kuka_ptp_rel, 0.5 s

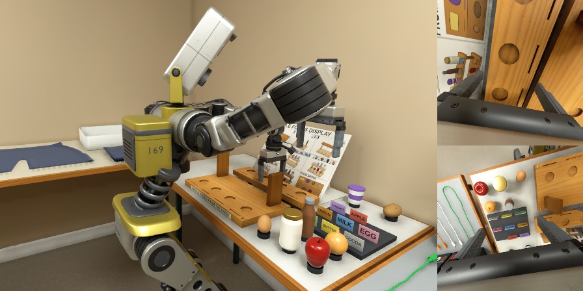R joints 6 114 17 118 -57 98 -148, 303 -354 284, 0 0 -100, 0 100 0, 110. L joints 94 6 -102 78 -84 79 -19, 459 -30 66, 0 0 -100, -100 -1 0, 110. Torso joints 337. Base. Camera -331 -823 462, 53 81 -24, 84 -54 3

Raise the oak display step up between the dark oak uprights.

R: PTP_REL {A1 0.11, A2 -0.06, A3 -0.04, A4 0.06, A5 -0.02, A6 0.04, A7 0.04}
L: PTP_REL {A1 -3.46, A2 -0.90, A3 -1.87, A4 -1.89, A5 -2.04, A6 -2.58, A7 -0.60}
